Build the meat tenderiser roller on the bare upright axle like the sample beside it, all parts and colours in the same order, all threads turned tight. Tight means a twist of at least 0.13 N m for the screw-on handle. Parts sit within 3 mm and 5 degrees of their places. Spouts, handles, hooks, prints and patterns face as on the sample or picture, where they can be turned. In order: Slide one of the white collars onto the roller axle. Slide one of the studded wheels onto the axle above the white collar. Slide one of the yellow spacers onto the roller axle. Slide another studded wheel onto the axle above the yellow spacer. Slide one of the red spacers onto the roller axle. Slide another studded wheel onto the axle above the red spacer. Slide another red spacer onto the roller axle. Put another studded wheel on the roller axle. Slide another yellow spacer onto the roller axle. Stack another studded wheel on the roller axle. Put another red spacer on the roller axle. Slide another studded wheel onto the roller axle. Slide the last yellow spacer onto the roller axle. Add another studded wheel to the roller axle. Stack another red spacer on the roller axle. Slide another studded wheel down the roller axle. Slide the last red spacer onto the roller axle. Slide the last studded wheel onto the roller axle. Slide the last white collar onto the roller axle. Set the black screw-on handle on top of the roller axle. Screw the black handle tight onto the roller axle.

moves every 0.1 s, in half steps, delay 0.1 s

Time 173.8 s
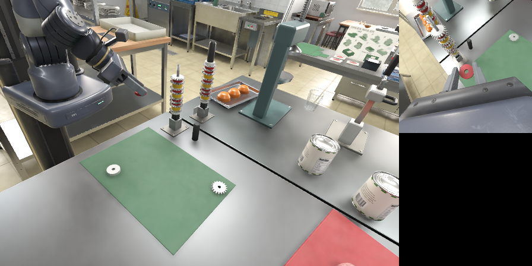C537 R473568406565571528539500408034e386473435

R563434563
R564442564
R561456561
R558470556
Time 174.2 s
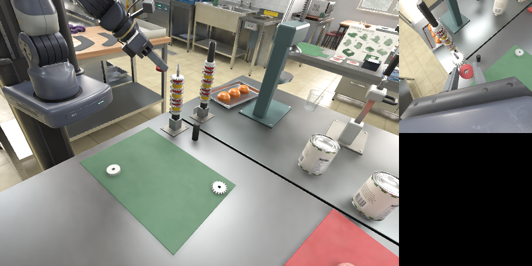C537 R485556419565571528539500408034e383473439

R542492540
R526510523
R512516508
R501516502
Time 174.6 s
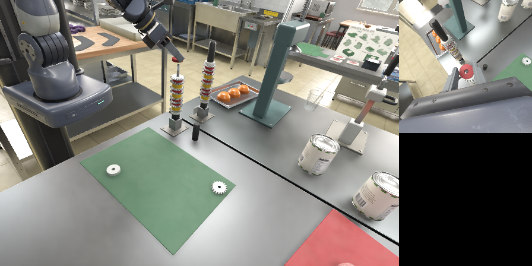C537 R493555427565571528539500408034e387473439

R497514500
R499510498
R499506498
hold
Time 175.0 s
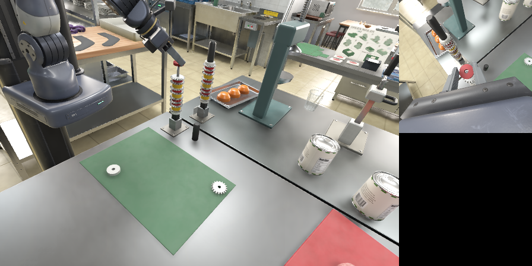C537 R493558427565571528540500408034e388473438

hold
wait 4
R499512498
R499528498
R500538500
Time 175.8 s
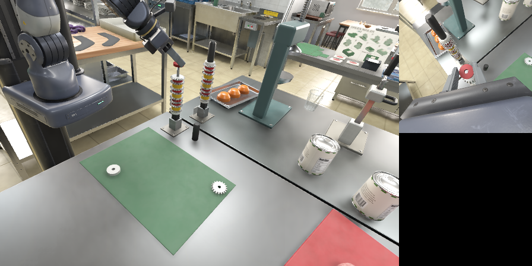C537 R493560427565571528539500408034e390473438

R500540500
R496536501
R500520500500500500510
hold
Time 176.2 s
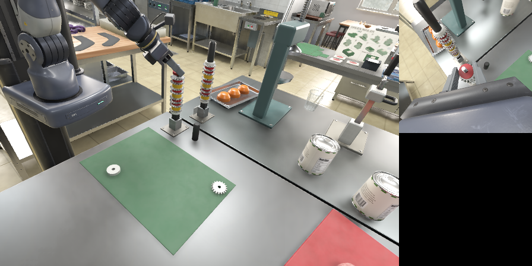C537 R493567427565571528539500408036e394474436

R499500498
hold
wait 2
R485494494
R472488487
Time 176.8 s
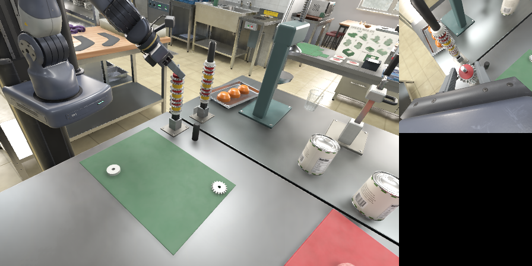C537 R493568426565571528539500408044e393474436

R462482481
R460484473
R471498457
R489512438500500500510
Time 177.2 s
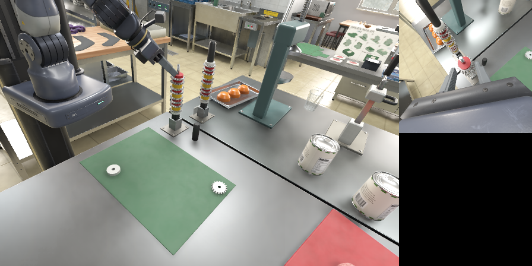C537 R485565421565571528540500408044e388473437

R507530423
R520542415498500501511
R533548413
R541550416500500500500
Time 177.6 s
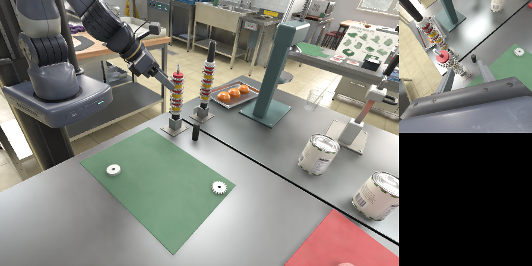C537 R488572405565571528540500408058e400477425

R546554423
R550554427
R552554430
R556554435
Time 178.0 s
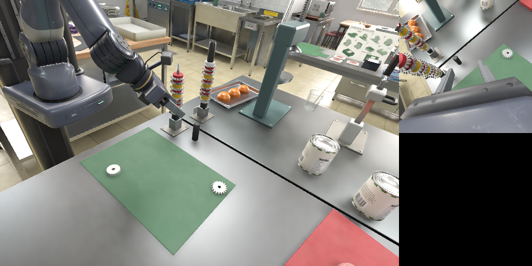C537 R498584388565571529540501408058e414487410

R558556438
R559554440
R562554440
R564554442
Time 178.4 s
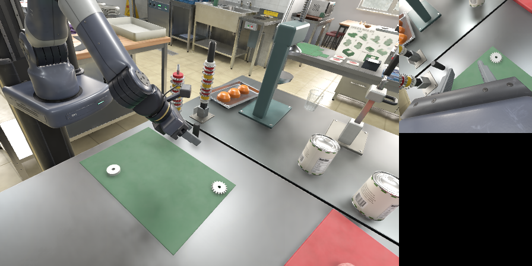C537 R511596374564571529540501408058e427501399

R565556443
R564554446
R558550454
R548544461
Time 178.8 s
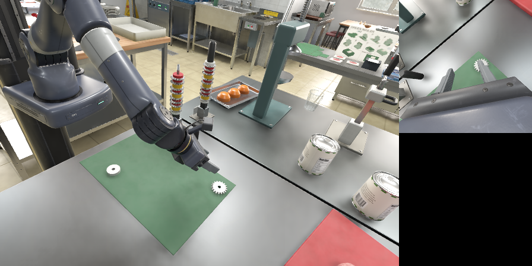C537 R525609362564571529540501408058e437520390

R533532474
R517520486
R506508495
hold
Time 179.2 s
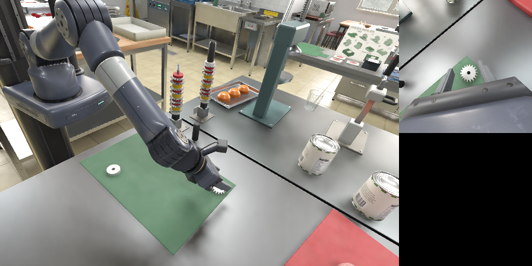C537 R532616357565571528540500408058e440528387

hold
hold
R498498501
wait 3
R498512501
R498526501
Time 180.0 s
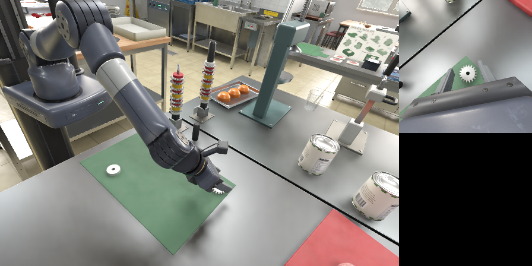C537 R532616357565571528540500408058e440529387

R498530501
R498524501
R498514501
hold
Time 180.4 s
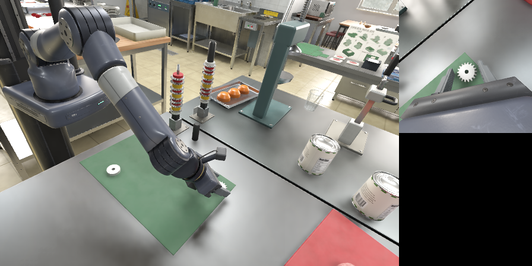C537 R532622357565571528540500408058e441532386

hold
R498498501500500500486
hold
hold
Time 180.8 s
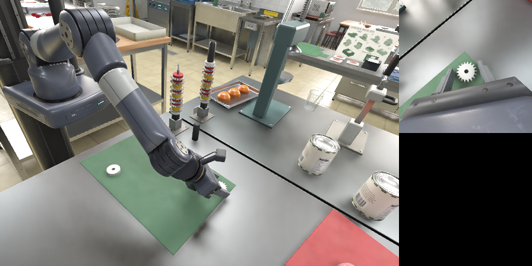C537 R532622357565571528540500408049e441532386

R497498500
hold
R497498500500500500496
R498498501
hold
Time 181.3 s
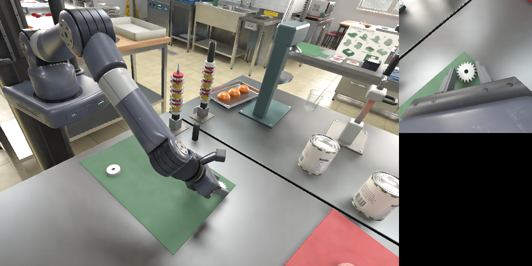C537 R532622357565571528540500408047e441532386

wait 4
R498498501
hold
hold
R498480501
R497460502
R490436513
R481418528
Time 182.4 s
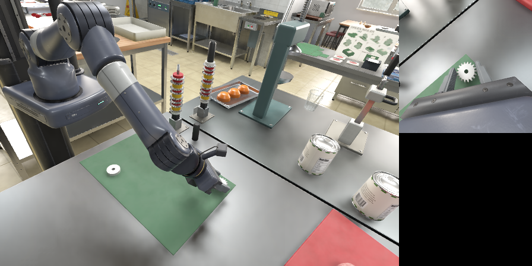C537 R531612359565571528540500408047e440526388

R474406541
R470406549
R468412556
R467416562
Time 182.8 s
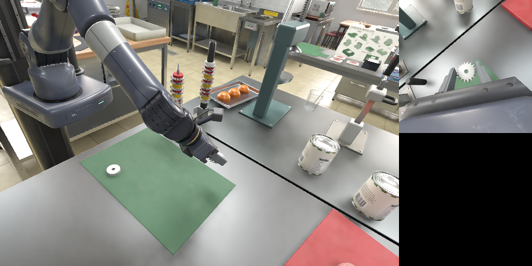C537 R525595368565571528539500408047e432507397

R467420567
R464420570
R463424573
R463428576
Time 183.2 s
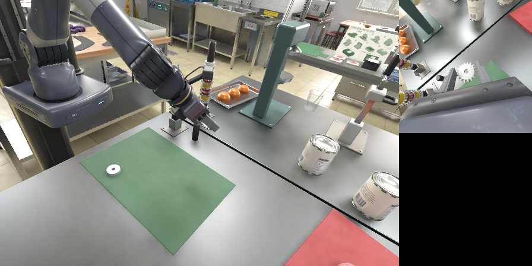C537 R518578383565571528539500408047e422491410

R461432577
R460434578
R460438581
R458442582
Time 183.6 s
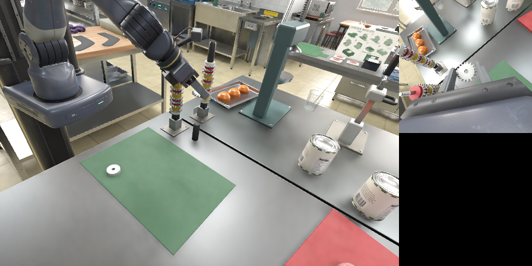C537 R510564400565571528539500408047e409480423

R453448586
R450456585
R451468583
R452482571
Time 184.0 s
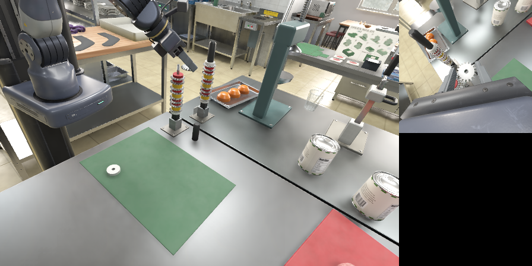C537 R499554419565571528540500408047e393474435

R461498551
R472512530
R487518513
R494516502
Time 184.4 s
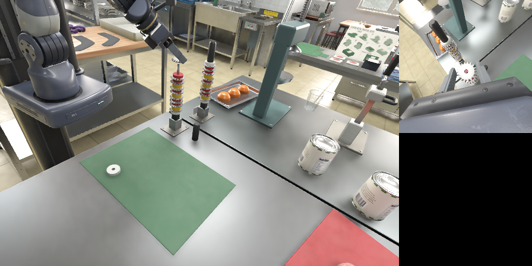C537 R493556427565571528540500408047e387473439

R499514498
R499512498
hold
hold
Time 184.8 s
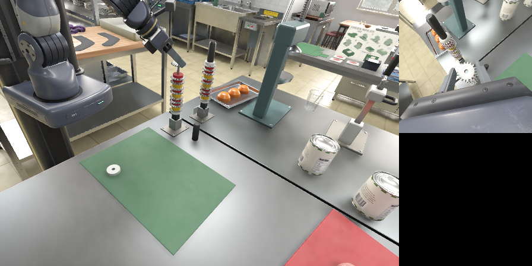C537 R493559427564571528540500408047e388473438

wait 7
R499500498
hold
hold
hold
R500510500500494500500
R500520500500486497500
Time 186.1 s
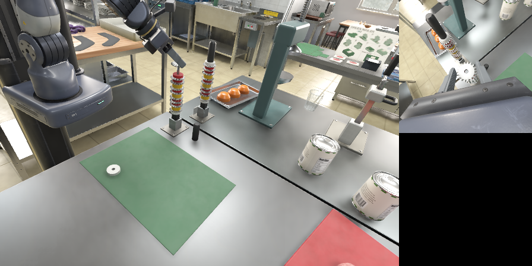C537 R493559427564571529542500409047e389473438

R499526498502480499500
R497528500500478500500
R498522501500484500500
R498522501498494501510
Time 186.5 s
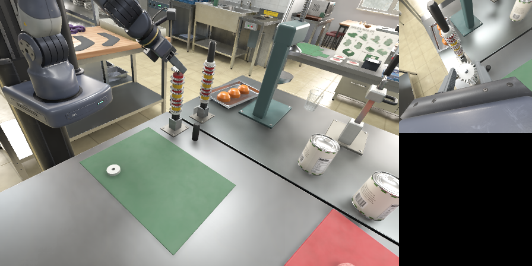C537 R493565427560570539554500416047e395475434

R500510500498498501500
hold
hold
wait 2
R485492491
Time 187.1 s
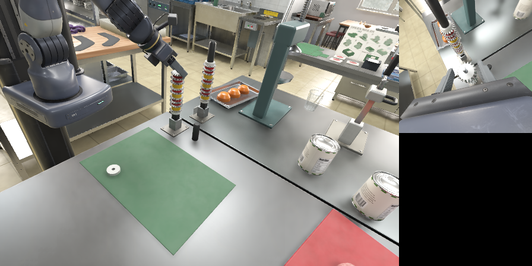C537 R493566427559571538554500416057e396475434

R471486482
R464486475
R465496469500500500497
R463520453
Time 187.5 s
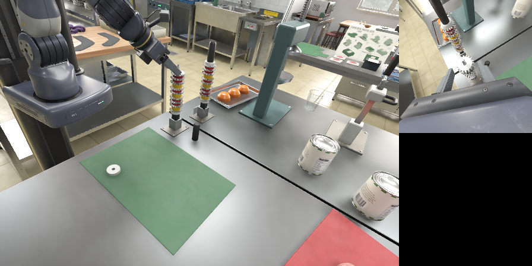C537 R487564422559571538555500416056e392474434

R459546438500502500494
R458562431501506502500
R458566428501506502500
R455570428500508500500
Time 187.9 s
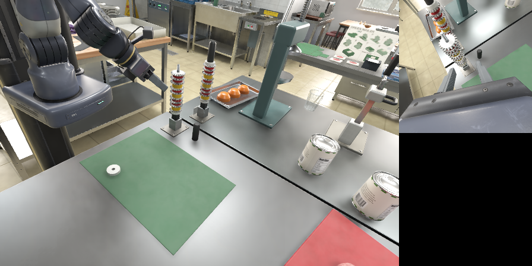C537 R478576408560571537552500415050e396476426

R454570426500508500500
R453568428498508501500
R451566426498510501500
R451564429498510501500
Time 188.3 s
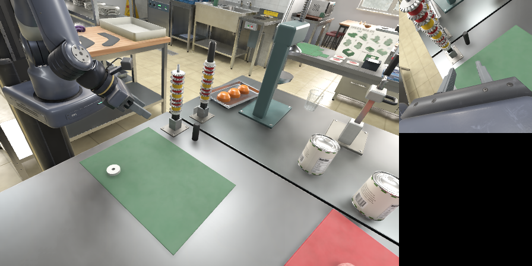C537 R468591392563570533546500411050e401481412

R451566426500508500500
R453566425500508500500
R454564426498508501500
R459560433
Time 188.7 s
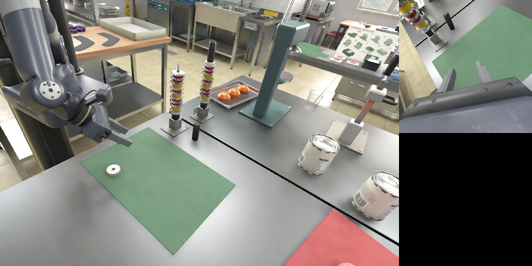C537 R458605375565570529541500409050e401490395

R468554441498502501500
R479542461500502500500
R489528480
R497514492
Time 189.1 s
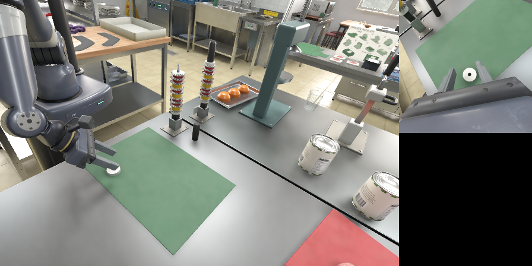C537 R453615366565570528540500408050e400498384

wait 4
R498498501
hold
R500498503
R500498503
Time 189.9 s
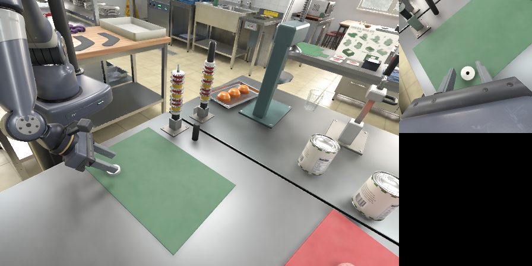C537 R453615366565571528540500408050e401498384

hold
hold
R498512501
R498526501
R498530501
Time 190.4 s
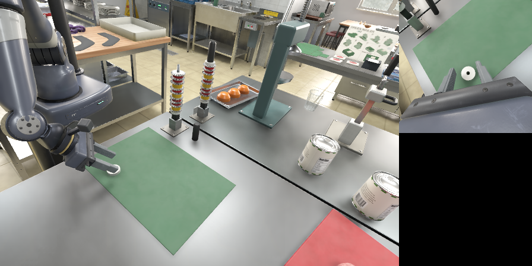C537 R453617366565570528540500408050e401500382

R500524503
R500514503
hold
hold
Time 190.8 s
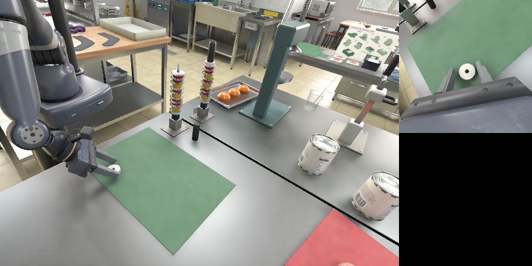C537 R453622366565570528539500408050e402502380

R500498500500500500484
hold
hold
hold
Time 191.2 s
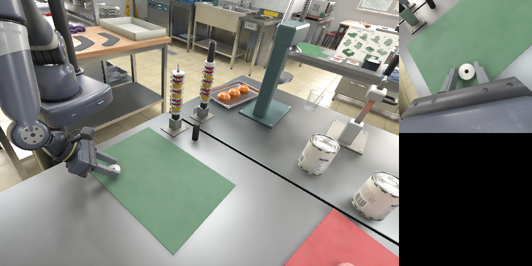C537 R453622366565570528539500408037e402502380

hold
hold
R498498501500500500496
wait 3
R500482500
R502462503
R511436517
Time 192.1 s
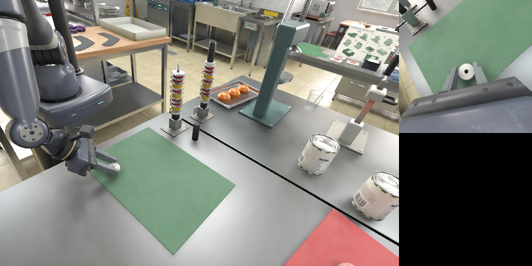C537 R453618366565571528539500408037e401499383

R523418533
R532410546
R538408554
R542410559
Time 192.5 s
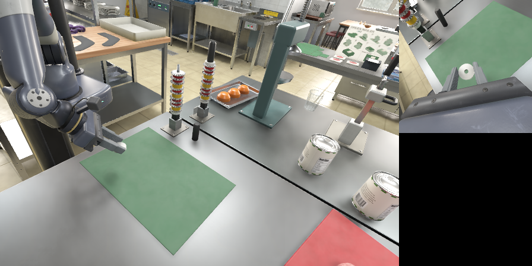C537 R460599375565571528539500408037e400486400

R543414560
R544414562
R543416563
R544418565
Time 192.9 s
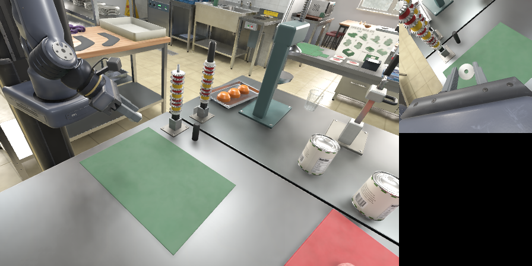C537 R469580389565571528539500408037e396478419

R545420566
R546422568
R546426571
R548432577
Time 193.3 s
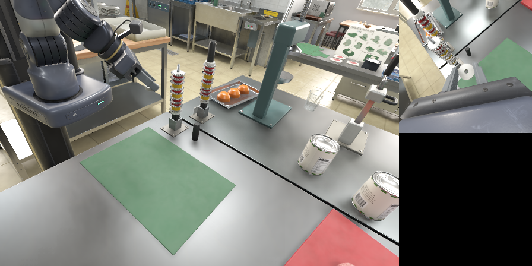C537 R479564404565571528540500408037e389474433

R549438581
R549454581
R547468578
R536490561
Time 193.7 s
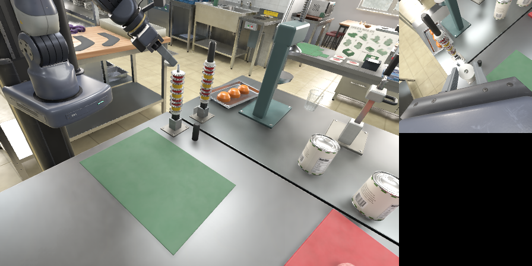C537 R490554422564571528540500408037e385473439

R523508538
R511518517
R502516503
R499514498
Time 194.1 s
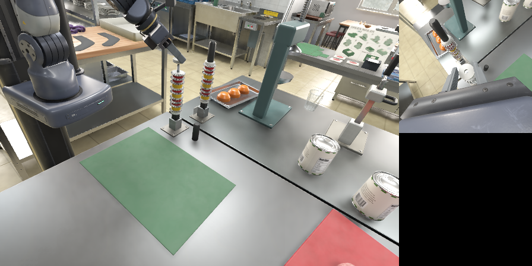C537 R493556427565571528540500408037e387473439

R499512498
R499508498
hold
hold
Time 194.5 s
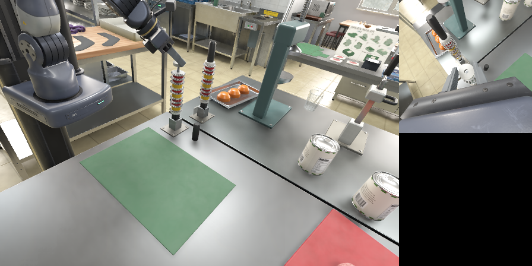C537 R493558427565571528540501408037e388473438

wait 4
R499500498
hold
hold
hold
R499514498
R499528498
R499528498
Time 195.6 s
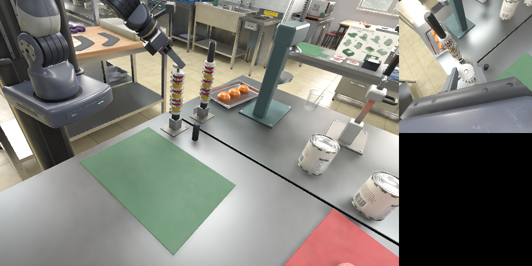C537 R493561427565571528540501408037e390473437

R497518500499500498511
R497512500
hold
hold
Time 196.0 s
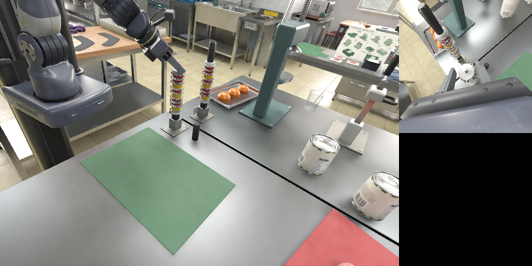C537 R493564427565571528540500408048e391474437

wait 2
R484492492
R469486486
R458484480
R456490471500500500497
